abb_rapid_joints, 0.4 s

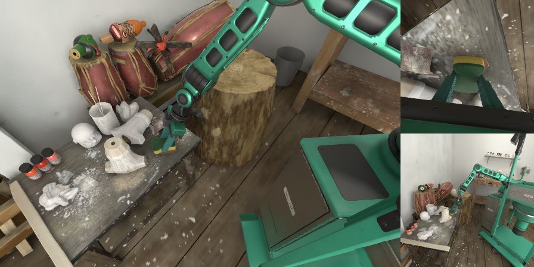R joints -48 70 18 88 -2 5 -48, 554 616 21, -8 43 -90, -98 -17 0, 49. Camera 55 494 733, 61 -4 -79, -7 -100 0
MoveAbsJ [-47.8,69.6,17.6,87.7,-2.4,5.4,-48.0], vmax, fine, tool0;
g_MoveTo 48.8;

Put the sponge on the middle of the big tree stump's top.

MoveAbsJ [-47.4,68.5,17.5,91.8,-2.6,2.5,-48.2], vmax, fine, tool0;
g_MoveTo 47.0;
